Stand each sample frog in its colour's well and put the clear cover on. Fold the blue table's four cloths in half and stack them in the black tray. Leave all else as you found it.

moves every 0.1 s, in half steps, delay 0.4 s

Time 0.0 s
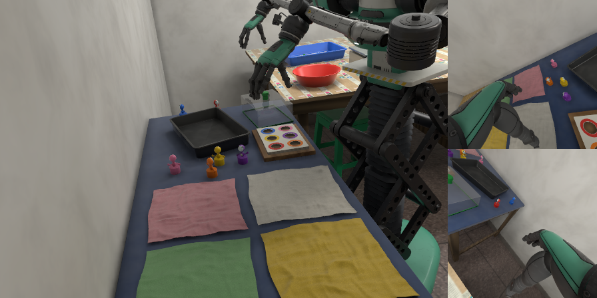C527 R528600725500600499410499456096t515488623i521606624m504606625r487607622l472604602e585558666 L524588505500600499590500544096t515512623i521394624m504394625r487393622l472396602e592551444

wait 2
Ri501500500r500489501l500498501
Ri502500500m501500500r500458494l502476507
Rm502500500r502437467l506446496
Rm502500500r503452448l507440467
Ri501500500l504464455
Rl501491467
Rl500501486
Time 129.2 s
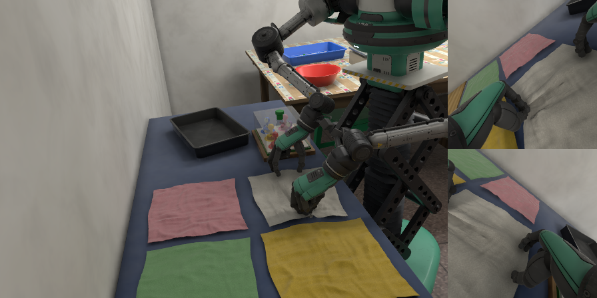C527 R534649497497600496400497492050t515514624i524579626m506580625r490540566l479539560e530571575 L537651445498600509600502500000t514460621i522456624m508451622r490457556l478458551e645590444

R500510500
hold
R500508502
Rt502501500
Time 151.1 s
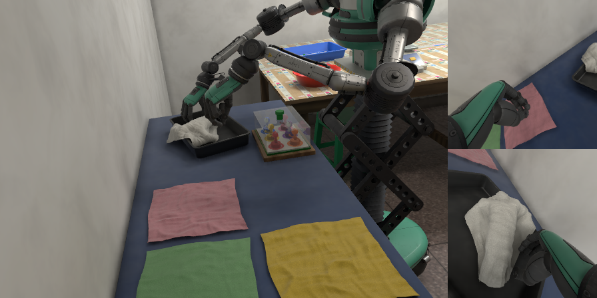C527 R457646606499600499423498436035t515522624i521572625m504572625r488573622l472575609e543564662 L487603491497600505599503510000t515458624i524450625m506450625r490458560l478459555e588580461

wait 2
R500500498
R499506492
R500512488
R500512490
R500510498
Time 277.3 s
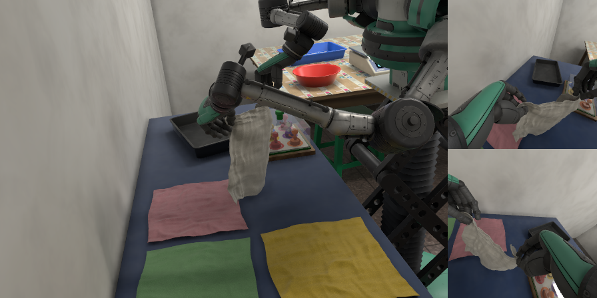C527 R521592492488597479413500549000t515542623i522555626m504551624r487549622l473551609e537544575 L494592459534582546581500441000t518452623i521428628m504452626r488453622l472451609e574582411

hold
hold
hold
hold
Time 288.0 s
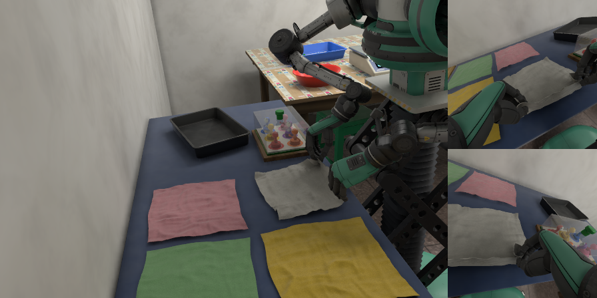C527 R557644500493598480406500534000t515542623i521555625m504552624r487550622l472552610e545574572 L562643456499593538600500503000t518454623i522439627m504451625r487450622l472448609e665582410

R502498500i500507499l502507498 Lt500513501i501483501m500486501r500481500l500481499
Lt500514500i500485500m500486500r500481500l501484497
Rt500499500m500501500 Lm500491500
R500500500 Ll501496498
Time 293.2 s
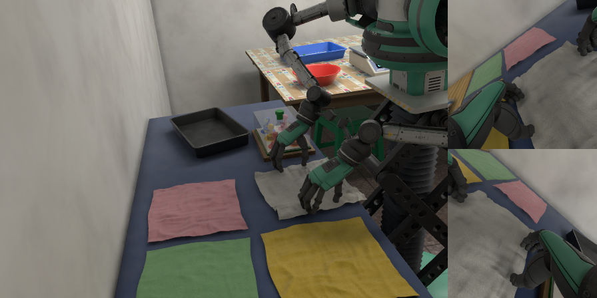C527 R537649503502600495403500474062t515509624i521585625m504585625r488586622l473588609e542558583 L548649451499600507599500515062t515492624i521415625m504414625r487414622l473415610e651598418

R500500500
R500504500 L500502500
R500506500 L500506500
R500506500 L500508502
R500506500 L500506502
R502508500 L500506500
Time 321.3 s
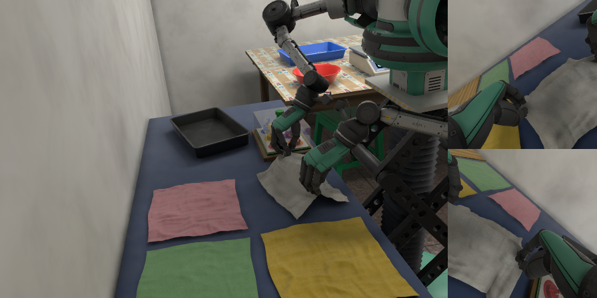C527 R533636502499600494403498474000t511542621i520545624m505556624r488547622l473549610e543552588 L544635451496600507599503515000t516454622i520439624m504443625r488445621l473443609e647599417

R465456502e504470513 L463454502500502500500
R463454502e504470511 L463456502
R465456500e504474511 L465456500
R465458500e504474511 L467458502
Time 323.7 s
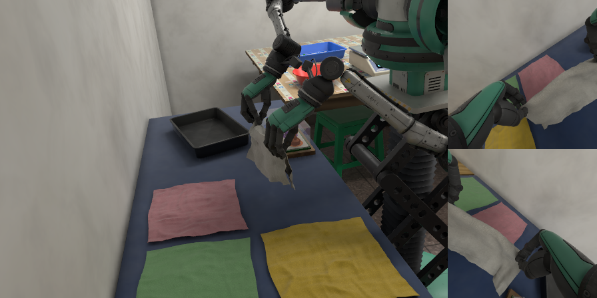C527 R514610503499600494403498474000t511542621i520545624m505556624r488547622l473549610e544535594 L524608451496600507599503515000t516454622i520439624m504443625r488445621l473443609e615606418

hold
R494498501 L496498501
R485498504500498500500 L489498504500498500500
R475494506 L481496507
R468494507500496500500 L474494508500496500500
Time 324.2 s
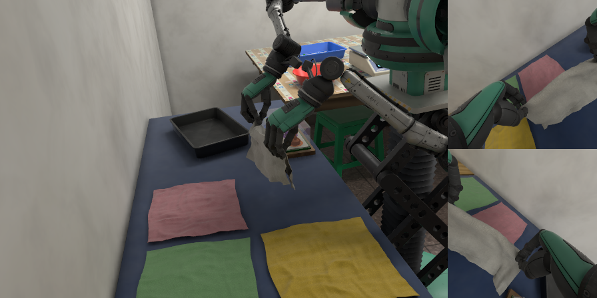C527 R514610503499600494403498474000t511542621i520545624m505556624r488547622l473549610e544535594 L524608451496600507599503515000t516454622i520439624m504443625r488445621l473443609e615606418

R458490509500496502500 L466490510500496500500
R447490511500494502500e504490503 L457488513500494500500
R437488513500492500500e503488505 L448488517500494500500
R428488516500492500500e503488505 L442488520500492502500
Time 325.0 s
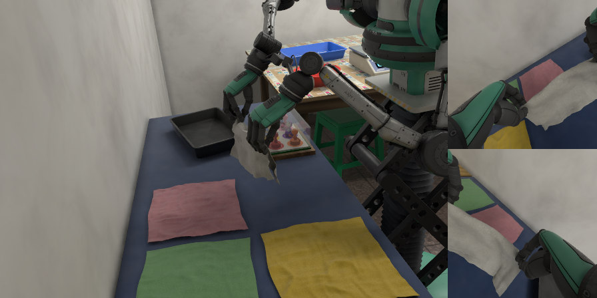C527 R500607506500600494405498469000t511542621i520545624m505556624r488547622l473549610e545532595 L513606455496600507598502520000t516454622i520439624m504443625r488445621l473443609e603605423

R427492532500494500500 L439492536500494500500e445476525
R431496535500494500500 L440494540500494500500e442466508
R431496537500496502500 L440494542500494502500e440456496
R432500539500496502500 L440498540500494502500e441454492
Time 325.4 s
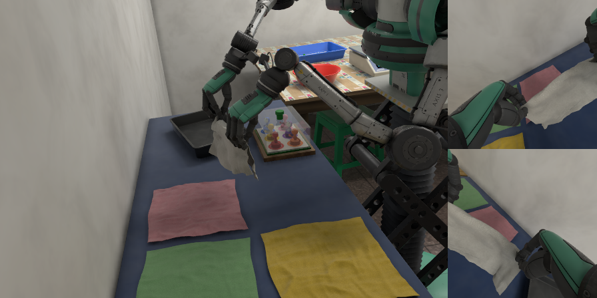C527 R484605511500600494407498464000t511542621i520545624m505556624r488547622l473549610e545532595 L500604460496600506597502525000t516454622i520439624m504443625r488445621l473443609e590603429

R432498541500496502500 L440498540i500503500e442450496
R434498541500496500500 L442498543502496500500e443448500
R434496539500496500500 L444496543502496500500m500503499l500501500e444446507
R439498536500494500500 L447496539502494500500t500497499i500503499r500501500e452452518
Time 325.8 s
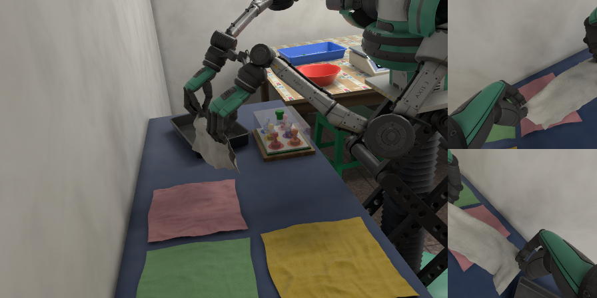C527 R470604518500600494408498461000t511542621i520545624m505556624r488547622l473549610e545532594 L488603468495600506596503529000t516454622i520439624m504443625r488445621l473443609e578597432

R443498535 L451496534
R452498528502496502500 L458496531500496502500
R461498524 L467498525
R468498519 L474498520
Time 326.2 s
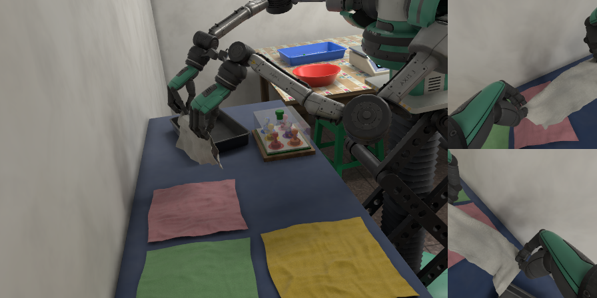C527 R457604525501600494409498458000t511542621i520545624m505556624r488547622l473549610e543535592 L476603477496600506595502532000t516455622i521440625m504443625r488445621l473443609e567586432

R477498514500498500500 L482498513
R486500508 L486498510502498500500
R493498503
R498498502
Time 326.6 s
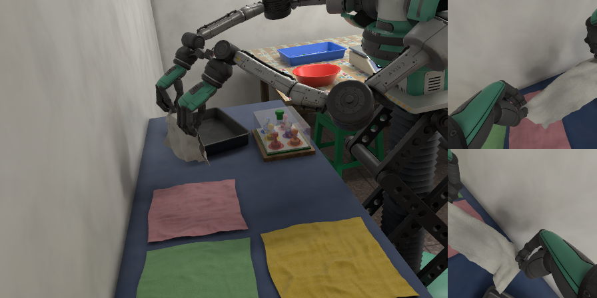C527 R448603531500600494411498455000t511542621i520545624m505556624r488547622l473549610e541539588 L468602482495600506594503535000t516455622i521440625m504443625r488446621l473444609e560580439

hold
hold
hold
hold
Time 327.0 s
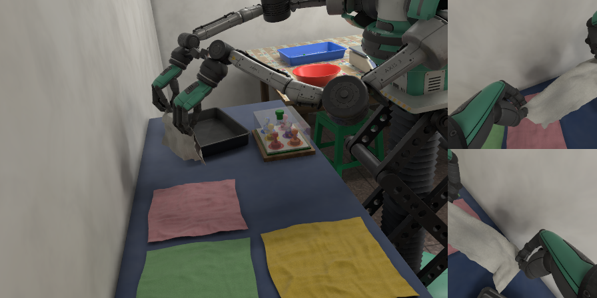C527 R445603533501600494411498455000t511542621i520545624m505556624r488547622l473549610e540540585 L466602484495600506593502536000t516455622i521440625m504443625r488446621l473444609e558578442

hold
B500497500
B500489500
B501478500
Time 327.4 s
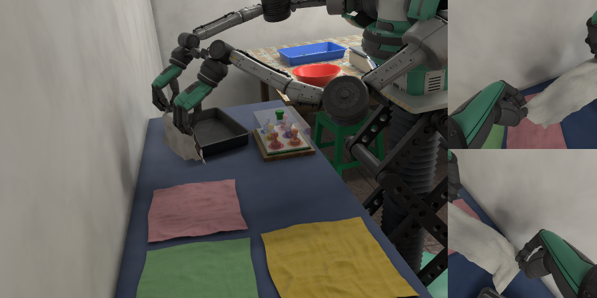C527 R445603533500600494411498455000t511542621i520545624m505556624r488547622l473549610e540540585 L466602484495600506593503536000t516455622i521440625m504443625r488446621l473444609e559578442

B501467500
B501457500
L499500508498500500500 B501450500
B502444500
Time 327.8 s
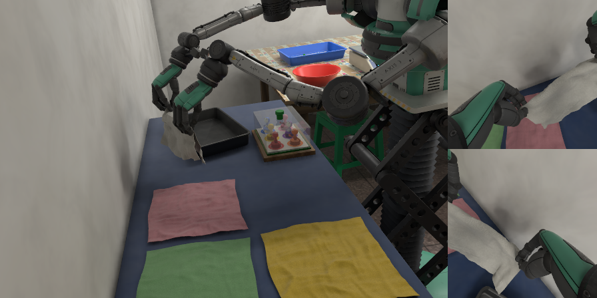C527 R445603534500600495411498455000t511542621i520545624m505556624r488547622l473549610e540540587 L466602485495600507593502536000t516455622i521440625m504443625r488446621l473444609e558578443

B502441501
L500498500 B501439501
B501439501
B501441500
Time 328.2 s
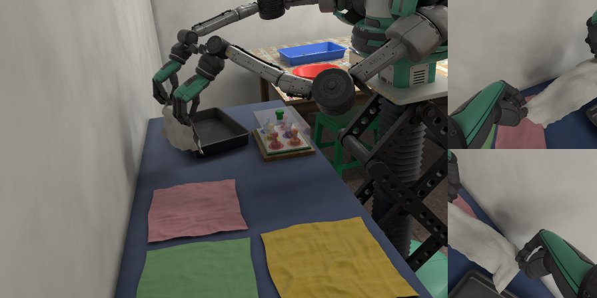C527 R442603552500600494411498455000t511542621i520545624m505556624r488547622l473549610e538540602 L463602504495600506593503536000t516455622i521440625m504443625r488446621l473444609e556578459

B502445500
B501452500
B501460500
B501469500
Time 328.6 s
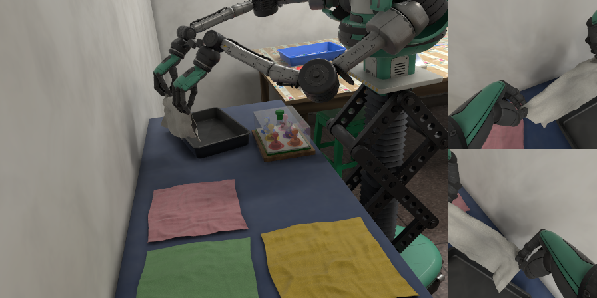C527 R439603576500600494411498454000t511542621i520545624m505556624r488547622l473549610e535540626 L460602527495600506593503536000t516455622i521440625m504443625r488446621l473444609e553578483

B501480500
B500490500
hold
hold
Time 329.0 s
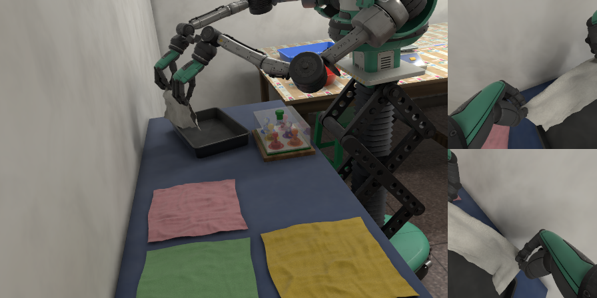C527 R437604595501600494411498454000t511542621i520545624m505556624r488547622l473549610e532540646 L457602546495600506593503536000t516455622i521440625m504443625r488446621l473444609e551578502

hold
hold
hold
hold
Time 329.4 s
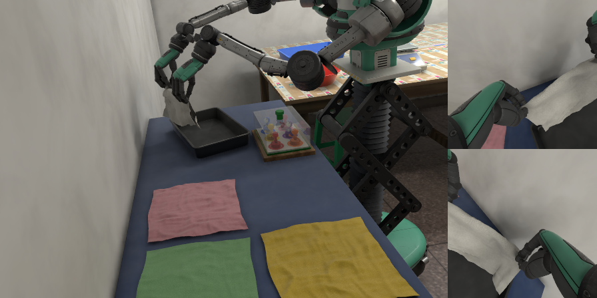C527 R436603598501600494411498454000t511542621i520545624m505556624r488547622l473549610e531540651 L457602550495600506593503536000t516455622i521440625m504443625r488446621l473444609e550578508

hold
hold
hold
hold
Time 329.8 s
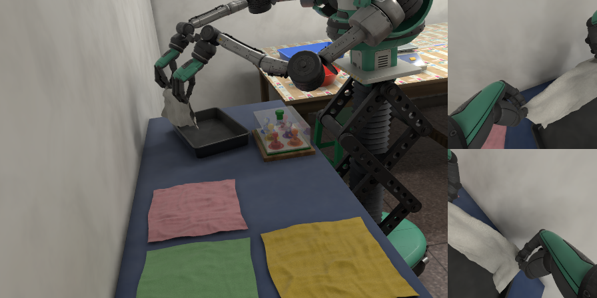C527 R436603598500600494411498454000t511542621i520545624m505556624r488547622l473549610e531540651 L457602550495600506593503536000t516455622i521440625m504443625r488446621l473444609e550578508

hold
hold
hold
hold
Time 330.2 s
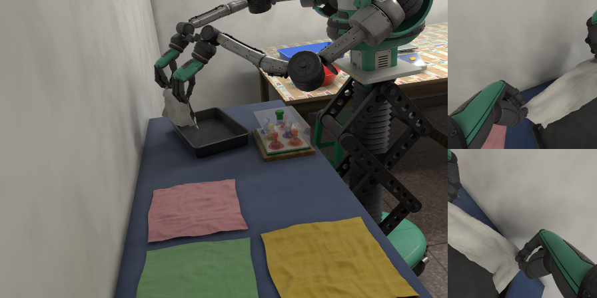C527 R436603598500600494411498454000t511542621i520545624m505556624r488547622l473549610e531540651 L457602549495600506593503536000t516455622i521440625m504443625r488446621l473444609e550578508

hold
hold
hold
R500506500 L500506500
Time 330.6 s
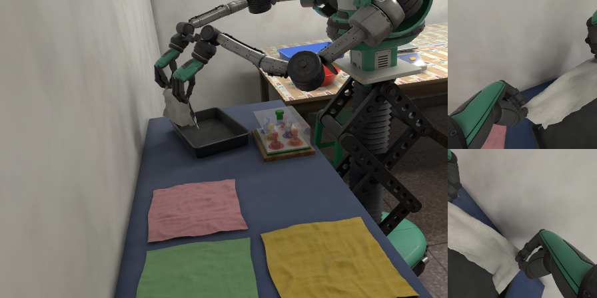C527 R436603598500600494411498454000t511542621i520545624m505556624r488547622l473549610e531540651 L457602550495600506593503536000t516455622i521440625m504443625r488446621l473444609e550578508

R500512500 L500512500
R498522498 L498522498
R496530497 L496530497
R496542497 L496542497
R498548498 L496548499
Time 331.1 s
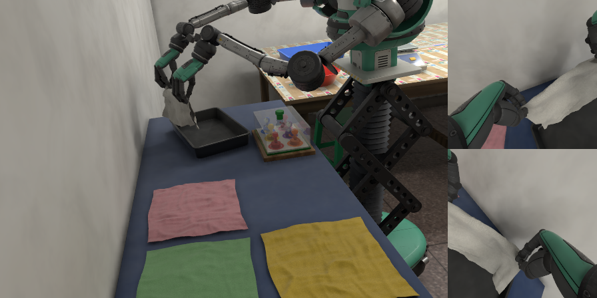C527 R436604598500600494411498454000t511542621i520545624m505556624r488547622l473549610e531540651 L457602550495600506593503536000t516455622i521440625m504443625r488446621l473444609e550578508

R500552500 L500552500
R506552503 L506552501
R517546507 L517546507
R529540511 L526540513
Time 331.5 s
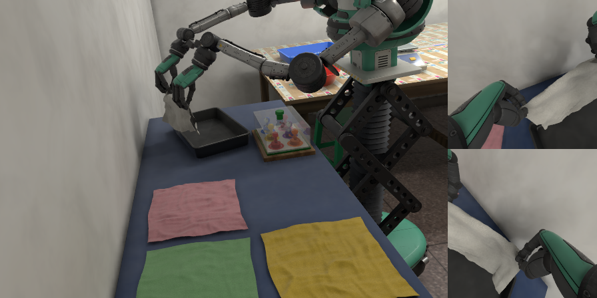C527 R436609598501600494411498454000t511542621i520545624m505556624r488547622l473549610e531544649 L457609549495600506593502536000t516455622i521440625m504443625r488446621l473444609e551580508

R536532516e512494535 L536532516
R541528519 L542528517
R541524519 L544526518
R544528516 L542528517
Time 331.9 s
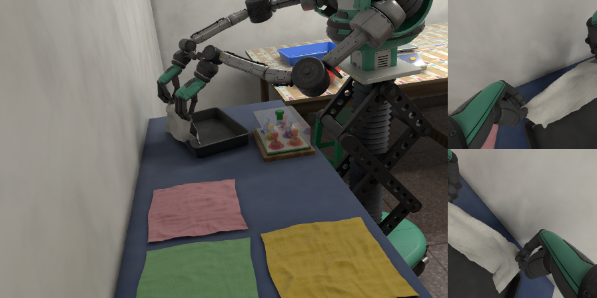C527 R437620598501600494411498454000t511542621i520545624m505556624r488547622l473549610e531549648 L458619550495600506593502536000t516455622i521440625m504443625r488446621l473444609e554584508

R542530517 L540530517
R540530517 L540532517
R540532517 L540532517e519518493
R540532517 L538532517
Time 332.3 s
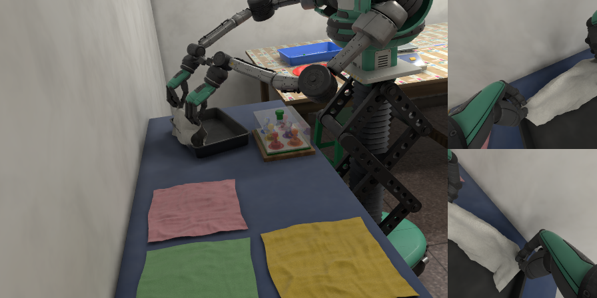C527 R444626601500600494411498455000t511542621i520545624m505556624r488547622l473549610e534548656 L465625553495600506593503536000t516455622i521440625m504443625r488446621l473444609e558589507

R540532517 L538532517
R538532517 L540532517
R538532517e515502521 L539532519
R540530517e515502521 L538530517
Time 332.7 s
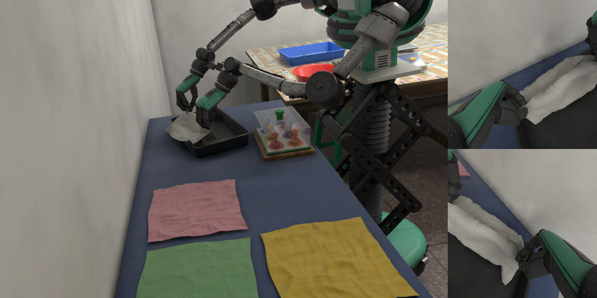C527 R452632605500600494411498455000t511542621i520545624m505556624r488547622l473549610e537548662 L473631556495600506593503536000t516455622i521440625m504443625r488446621l473444609e563593506

R536526514e517504521 L536528516
R532522514e515506519 L532524514
R527518511 L527518511
R521514510 L521514508
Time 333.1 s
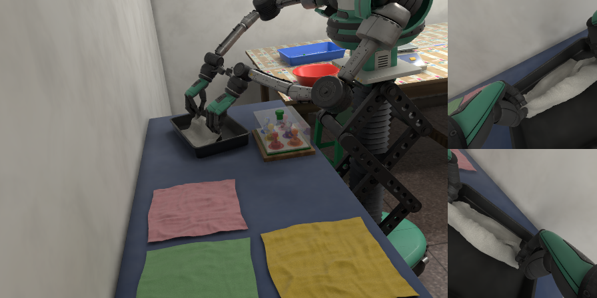C527 R460639608500600494411498455000t511542621i520545624m505556624r488547622l473549610e540549666 L481638560495600506593503536000t516455622i521440625m504443625r488446621l473444609e568597506

R515510507 L513510506
R510506504 L509508506
hold
L502500500
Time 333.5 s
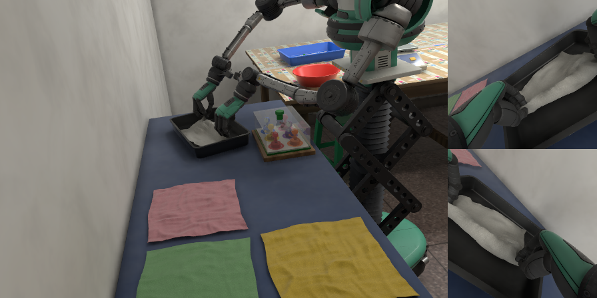C527 R467644611500600494411498455000t511542621i520545624m505556624r488547622l473549610e543550670 L487643563495600506593503535000t516455622i521440625m504443625r488446621l473444609e572600506

R502500500
hold
hold
R496498499t505499501i500499500m499502501r499502501l499502500
